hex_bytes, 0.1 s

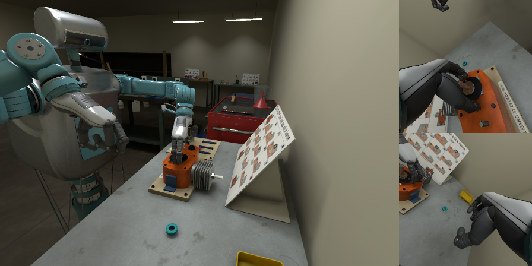R -208 196 355, 0 100 0, 95 0 -30, 28, tips 16 17 107, 16 76 108, 6 44 75. L -67 314 576, -1 100 0, 0 0 100, 74, tips 15 -2 124, 24 -91 126, 6 -91 125. Base. Camera 430, 1 37 93, 100 -3 0

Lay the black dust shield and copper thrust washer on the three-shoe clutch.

800800800800800800B708008008008008008008008008008027FF80D8008008003AC800800800800800800800800800800800800
